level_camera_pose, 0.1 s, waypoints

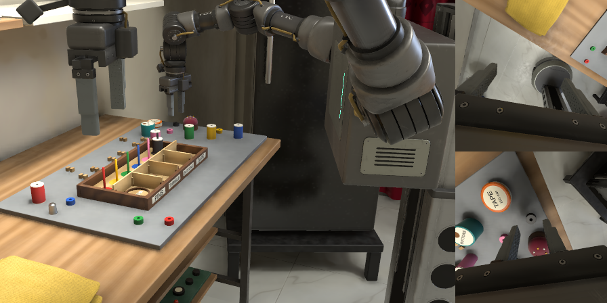R -165 481 1630, 0 100 0, 59 0 81, 40. L -162 197 654, 0 100 0, 8 0 100, 110. Camera 549, 1 36 93, 100 -2 0
R459620658500600500559500581040 L460549414500600500508500600110

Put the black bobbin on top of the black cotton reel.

R459622658500600500559500581040
